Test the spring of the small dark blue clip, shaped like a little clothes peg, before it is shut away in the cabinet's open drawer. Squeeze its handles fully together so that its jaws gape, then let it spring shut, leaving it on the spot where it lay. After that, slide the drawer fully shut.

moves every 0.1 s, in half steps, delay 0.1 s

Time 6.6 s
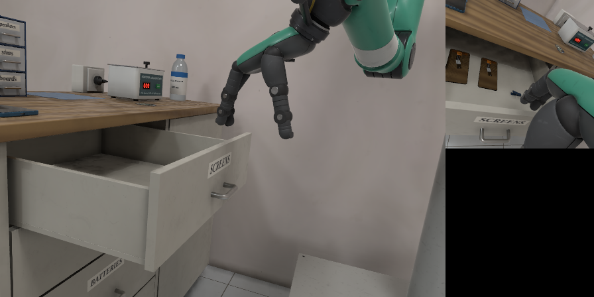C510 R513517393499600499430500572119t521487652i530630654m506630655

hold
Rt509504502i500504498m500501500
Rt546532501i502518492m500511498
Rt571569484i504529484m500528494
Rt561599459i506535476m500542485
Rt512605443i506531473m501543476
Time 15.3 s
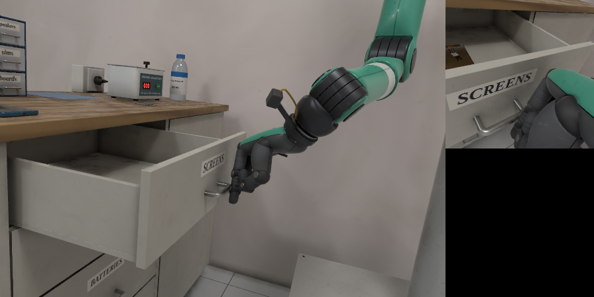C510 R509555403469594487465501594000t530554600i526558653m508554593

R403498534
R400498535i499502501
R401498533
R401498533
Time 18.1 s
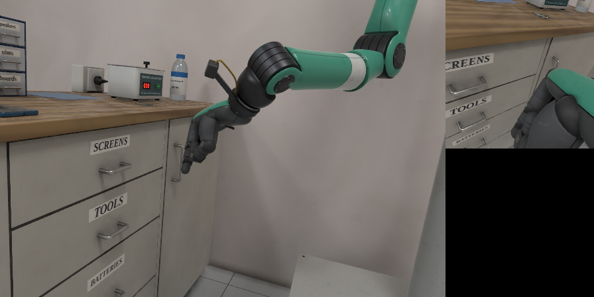C510 R486546415468594487465501594000t530554600i526560654m508554593

hold
hold
Rt500501509i499511503m500500505
Rt498492533i497533505m499504524
Rt494464551i501554503m498531550
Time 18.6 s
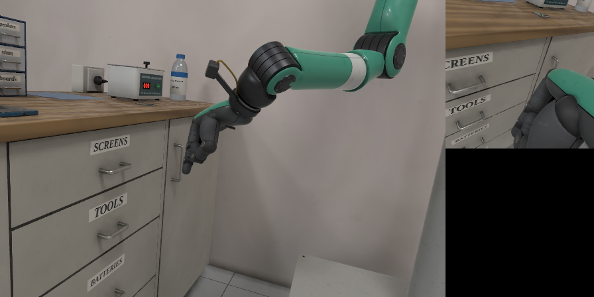C510 R486546415468594487465501594000t529554605i525565655m508554597

Rt493441541i503551499m498558551
Rt495443518i506541495m499568532
Rt498467501m500538511
Rt499487498m500522501
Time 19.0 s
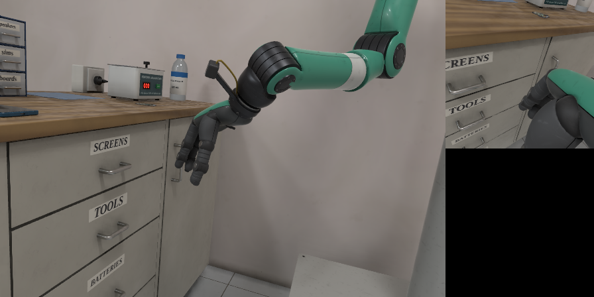C510 R486546415468594487465501594111t522491653i529624655m506622655

Rt499495498
hold
Rt500499500
hold
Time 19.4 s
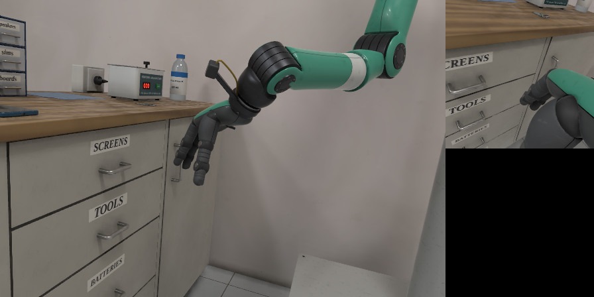C510 R486546415468594487465501594119t521486651i530627654m506630655

hold
hold
hold
hold
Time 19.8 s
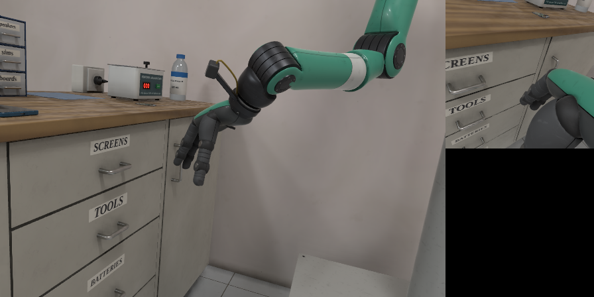C510 R486546415468594487465501594119t521486652i530627654m506630655

hold
hold
hold
hold
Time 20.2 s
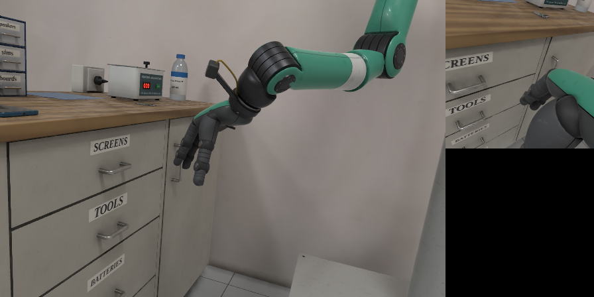C510 R486546415468594487465501594119t521486652i530627654m506630655

done
